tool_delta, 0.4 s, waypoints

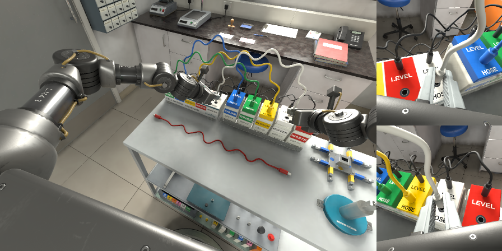R 386 443 424, 1 58 82, 100 0 -1, 14. L 121 492 568, 68 58 45, 55 0 -84, 14. Base. Camera 611, 0 78 63, 100 0 0

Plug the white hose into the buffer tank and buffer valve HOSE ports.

R486498509500500500486 L487502510500500500486 B500500500
